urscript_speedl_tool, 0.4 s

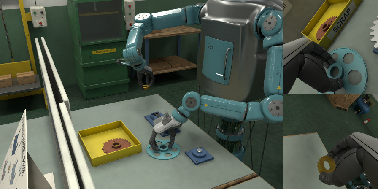R 2 496 1258, 0 100 1, 63 -1 78, 35, tips 14 22 124, 21 73 125, 4 71 124. L 65 607 889, 0 100 0, 99 0 13, 38, tips 15 -19 124, 21 -72 125, 4 -72 125. Base. Camera 624, -1 39 92, 100 3 0

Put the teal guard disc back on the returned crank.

speedl(in_tool([0.000, 0.000, 0.000, 0.00, 0.00, 0.00]), a=5) # right
rq_move(202) # right
set_thumb([0.000, 0.000, 0.000]) # right
set_index([0.000, 0.000, 0.000]) # right
set_middle([0.000, 0.000, 0.000]) # right
speedl(in_tool([0.000, 0.000, -0.067, 0.00, 0.00, 0.00]), a=5) # left
rq_move(201) # left
set_thumb([0.001, -0.012, -0.003]) # left
set_index([0.000, 0.012, -0.002]) # left
set_middle([0.000, 0.006, -0.001]) # left
set_base([0.000, 0.000, 0.000])
